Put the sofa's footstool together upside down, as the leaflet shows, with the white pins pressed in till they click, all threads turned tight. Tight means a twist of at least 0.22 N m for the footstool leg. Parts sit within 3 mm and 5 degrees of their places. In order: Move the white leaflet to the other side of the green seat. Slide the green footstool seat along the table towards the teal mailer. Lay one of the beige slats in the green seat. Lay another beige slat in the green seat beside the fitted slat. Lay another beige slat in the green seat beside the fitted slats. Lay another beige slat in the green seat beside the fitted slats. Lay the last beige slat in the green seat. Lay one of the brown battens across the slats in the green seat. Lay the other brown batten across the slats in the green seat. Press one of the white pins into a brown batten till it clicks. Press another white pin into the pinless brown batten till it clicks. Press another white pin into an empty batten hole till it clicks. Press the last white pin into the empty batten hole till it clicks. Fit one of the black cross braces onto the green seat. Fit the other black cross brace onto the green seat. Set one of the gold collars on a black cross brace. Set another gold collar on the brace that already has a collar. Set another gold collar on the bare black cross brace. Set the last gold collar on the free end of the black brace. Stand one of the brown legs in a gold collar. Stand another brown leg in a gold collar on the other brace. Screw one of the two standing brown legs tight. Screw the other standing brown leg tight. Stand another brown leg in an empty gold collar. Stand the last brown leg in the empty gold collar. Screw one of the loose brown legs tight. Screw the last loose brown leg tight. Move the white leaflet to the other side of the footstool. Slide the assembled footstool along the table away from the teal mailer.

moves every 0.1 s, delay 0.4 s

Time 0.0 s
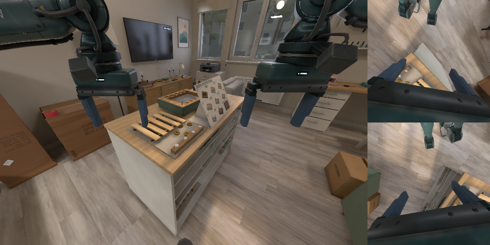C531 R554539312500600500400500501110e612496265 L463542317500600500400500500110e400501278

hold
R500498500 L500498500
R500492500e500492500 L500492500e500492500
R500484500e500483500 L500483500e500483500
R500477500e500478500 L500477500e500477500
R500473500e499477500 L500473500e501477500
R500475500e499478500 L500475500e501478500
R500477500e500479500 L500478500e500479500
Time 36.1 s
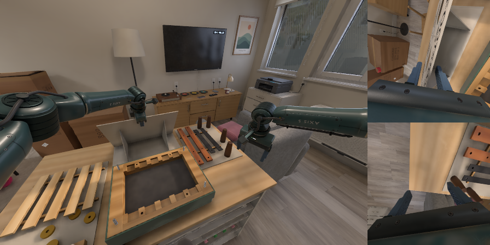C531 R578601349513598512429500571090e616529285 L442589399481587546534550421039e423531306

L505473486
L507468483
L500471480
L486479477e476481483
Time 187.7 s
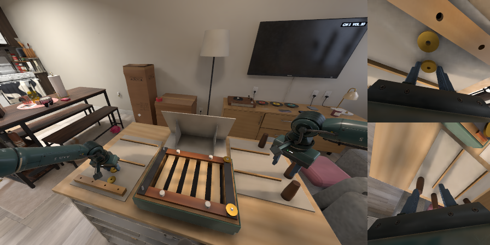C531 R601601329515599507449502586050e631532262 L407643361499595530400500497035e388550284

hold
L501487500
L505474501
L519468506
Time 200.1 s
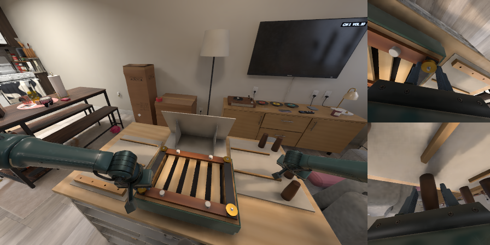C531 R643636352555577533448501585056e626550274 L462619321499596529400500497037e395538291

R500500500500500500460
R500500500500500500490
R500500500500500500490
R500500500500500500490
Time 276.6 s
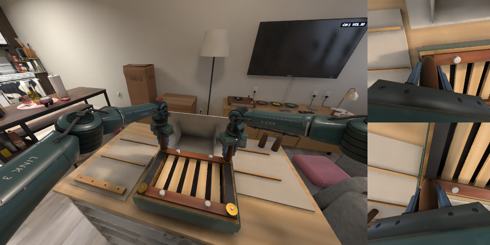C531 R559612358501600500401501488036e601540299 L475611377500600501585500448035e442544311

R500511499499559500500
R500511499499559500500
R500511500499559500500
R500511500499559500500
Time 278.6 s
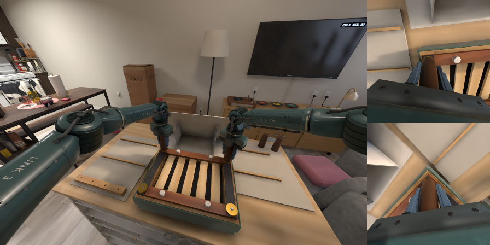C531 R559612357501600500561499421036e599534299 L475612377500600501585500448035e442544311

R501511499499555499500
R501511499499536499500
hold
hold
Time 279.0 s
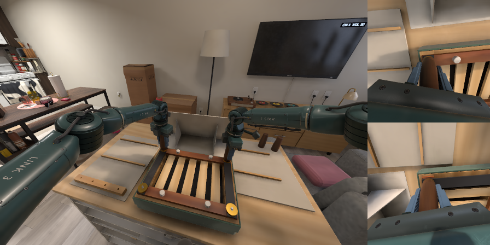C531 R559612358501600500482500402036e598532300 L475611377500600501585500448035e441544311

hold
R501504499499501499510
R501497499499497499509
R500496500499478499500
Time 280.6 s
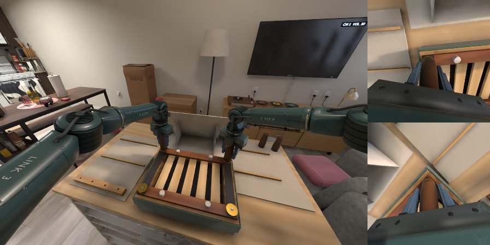C531 R559611357502600499576498435045e599534299 L475611376500600501585500448035e441543310

R500500500499442501500
R501500500500442501500
R500500500500443501500
R500500499500443500500e500500500
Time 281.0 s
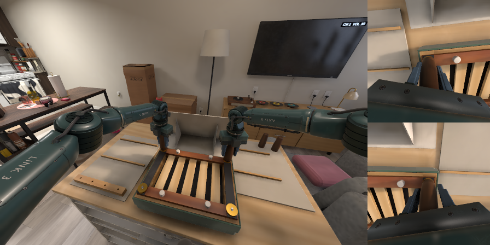C531 R559611357502600499599498513045e600536299 L475612376500600501585500448035e441543310

R500500500500442500500
R500499500500442501500
R500500500499443501500
R500500500500443500500
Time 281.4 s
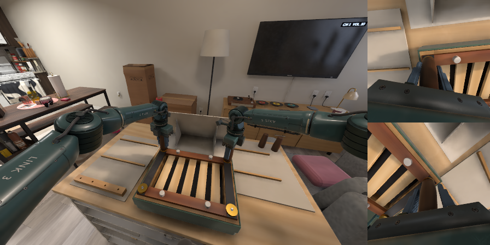C531 R559611357502600499557500582045e600538298 L475612376500600501585500448035e441543310

R499500500500443500500
R500500499499442501500
R500500500499442501500e500501500
R500500500500443501500
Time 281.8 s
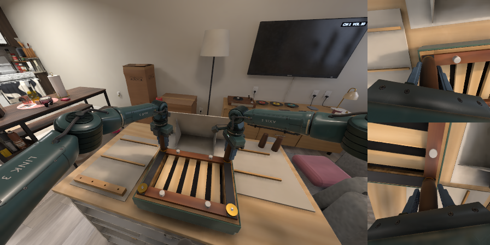C531 R559611357502600499477502597045e601538298 L475611376500600501585500448035e441543310

R500500500500443500500
R500500499500442500500
R500500500500450501485
R500500500500489500500
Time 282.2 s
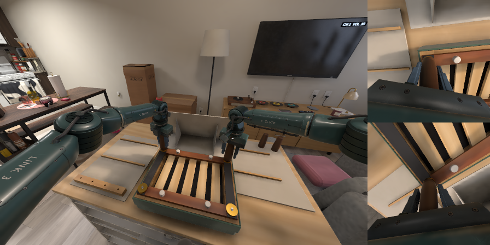C531 R559611357502600499412502548045e601540298 L475612376500600501585500448035e441543310

R501500500500531499500e498496501
R501500500500553499500
R501500500500558499500
R501500500500558499500
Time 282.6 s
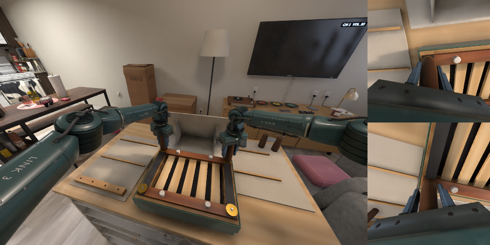C531 R559611357502600499404501471043e601541298 L475612376500600501585500448035e441544310

R501500500500558499500
R501500500500558498500e498496501
R501500500500557498500
R501500500500557498500
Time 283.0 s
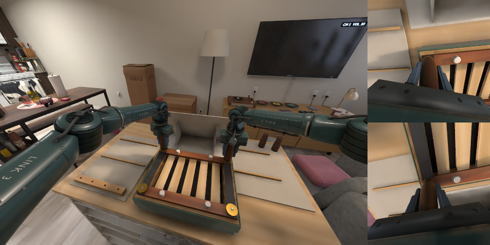C531 R559611357501600499405502530036e601540298 L475611376500600501585500448035e441543310

R501500500500558499500e498496501
R501500500500558499500
R501500500500557499500
R501500500500557499500
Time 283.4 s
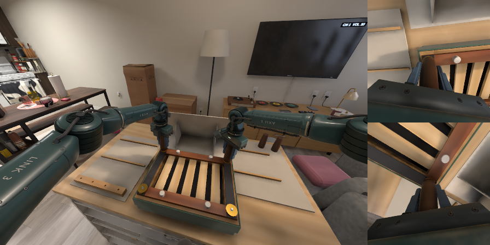C531 R559612357501600499458501591036e601540298 L475612376500600501585500448035e441544310

R501500500500558499500e497493501
R501500500500558499500
R501500500500558498500
R501500500500558498500
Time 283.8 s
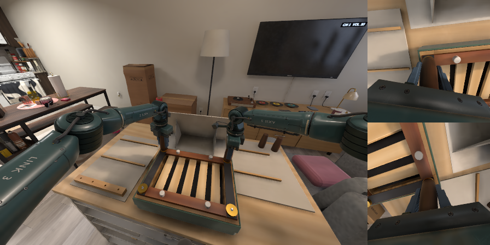C531 R559612357501600499549500587036e600538298 L475612376500600501585500448035e441544310

R501500500501558498500
R501500500501557498500
R501500500500557498500
R501501500500558499500
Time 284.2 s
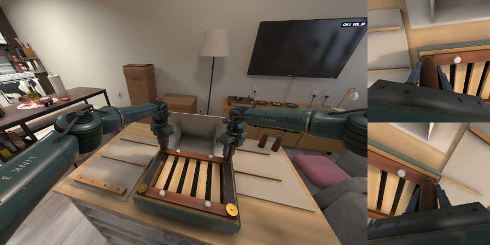C531 R559611357501600499595499532036e600536299 L475612376500600501585500448035e441543310

R500501499500558499500 L500500499500503500500
R500501500500557499500e496493501 L500500499500517500500
R500501500500557499500 L500500500500533500500
R500501500500558499500 L500500500500541500500
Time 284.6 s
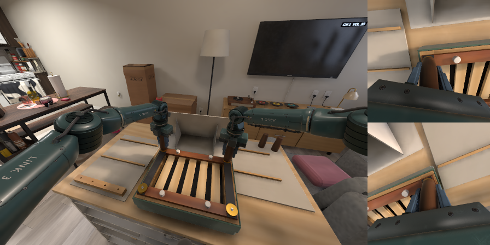C531 R559611357501600499587499452036e599535299 L475612376500600501585500448035e441543310

R500501500500558499500 L501500500500543501500
R500501500500558499500 L501500500500544501500
R500501500500554499500 L501501500500541500500
R500501500500534500500 L500501500500528500500
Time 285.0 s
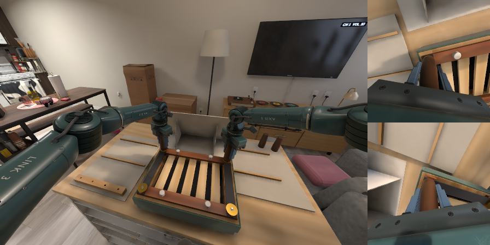C531 R559611357501600500523499403036e598532299 L475611376500600501572500431035e441544311

R500501500500513500500
hold
hold
R500501500500476500510
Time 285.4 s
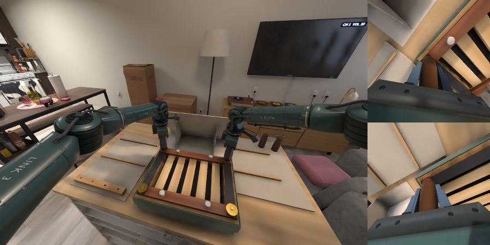C531 R559611357502600499439500421036e597530299 L475611377500600501517501402035e441544311

R500501500500453500500e501502500
R500501500500443500500
R500499500500443501500
R501500500499443501500
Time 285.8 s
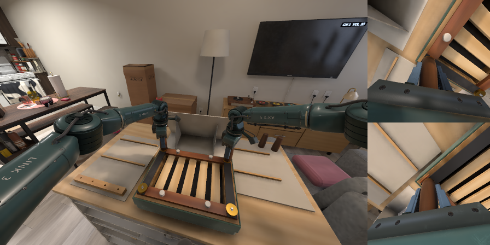C531 R559611357502600499437500422036e597531299 L475611377500600501514501401035e441544311

R500500501499442501500
R500500501500442500500
R500500500500442500500e501503500
R500500500500442501500
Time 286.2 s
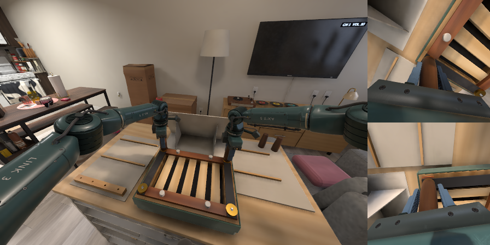C531 R559611357502600499513499401046e598533299 L475611377500600501514501401035e441544310

R500500500500443501500
R500500500500443501500
R500500500499442500500e500502500
R500500501500442500500
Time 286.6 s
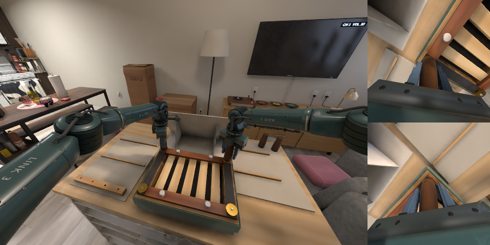C531 R559611357502600499576498436046e599535299 L475611377500600501513501401035e441544310

R500500501500443501500
R500500500499443501500
R500500500499443500500
R500500500500442500500e501500499
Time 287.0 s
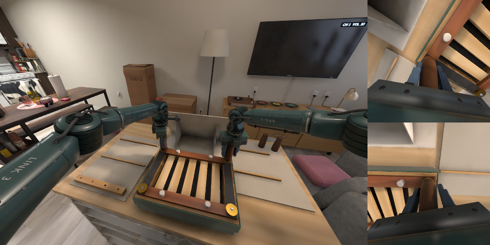C531 R559612357502600499599498514046e600536299 L475611377500600501513501401035e441544310

R500500500500442501500
R500500500500442501500
R500501500499443501500
R500500500499443500500
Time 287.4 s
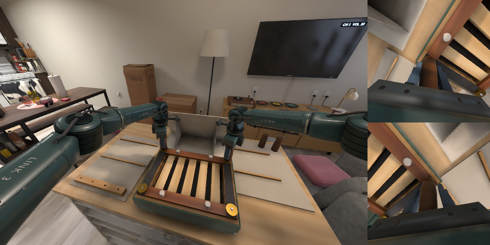C531 R559611357502600499548500588046e600538299 L475611377500600501513501401035e441544310

R500500501500442500500
R500500500500442501500e500501501
R500500500499443501500
R500500500499443501500
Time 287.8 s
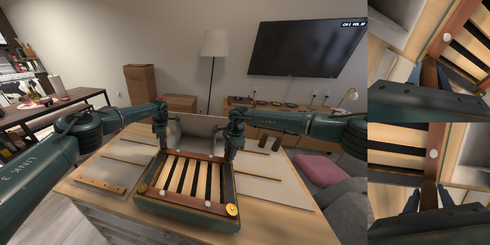C531 R559611357502600499476501597046e601539298 L475611377500600501513501401035e441544310

R499501500500442500500
R500500500500442500500
R500500500500450500485
R500500501500489500500e499497500
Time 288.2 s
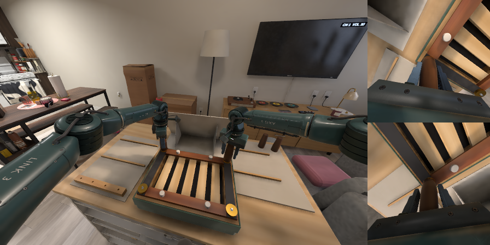C531 R559612357502600499408502538046e601541299 L475612377500600501513501401035e441545311

R500501500500531500500
R501500501500553500500
R501500501500558499500
R501500501500558499494
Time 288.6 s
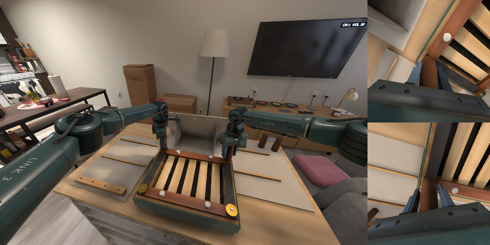C531 R559612357502600499405502470040e601542298 L475612377500600501513501401035e441545311

R501500500500558499500
R501500500500557499500e499494500
R501500500500557499500
R501500500500558498500
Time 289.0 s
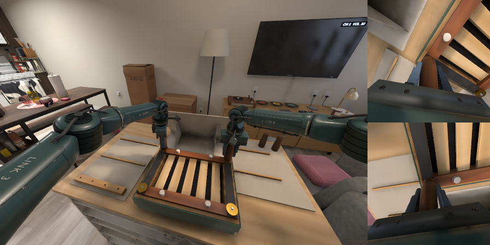C531 R559611357502600499404502529036e601540298 L475611377500600501513501401035e441544310

R501500500500558498500
R501500500500557499500
R501501500500557499500
R501501500500558499500
